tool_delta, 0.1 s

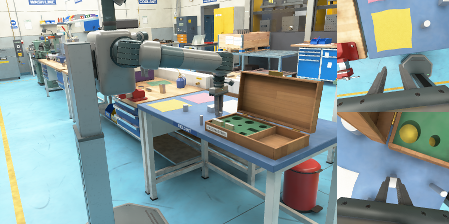R 283 528 1632, 0 100 0, -74 0 -67, 24. L -181 318 1923, 0 100 0, 54 0 -84, 41. Base. Camera 566, -2 30 96, 100 5 0

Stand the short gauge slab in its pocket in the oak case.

R500500477500500500490 L500500500
